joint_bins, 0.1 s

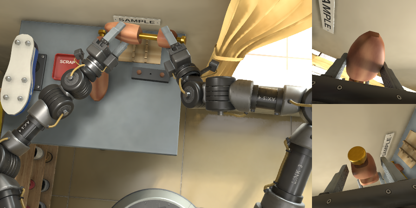R joints 113 37 -112 117 -37 -52 49, 672 -169 249, 93 19 -31, -29 -11 -95, 74. L joints 73 21 -80 82 3 -7 -2, 729 -49 220, 61 -79 3, 18 17 97, 70. Torso joints 681. Base. Camera 255 -38 1286, 22 -6 -97, -20 -98 1

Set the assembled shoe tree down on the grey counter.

129 124 128 127 116 127 139 80 127 128 128 131 129 122 126 140 128 128 128 128
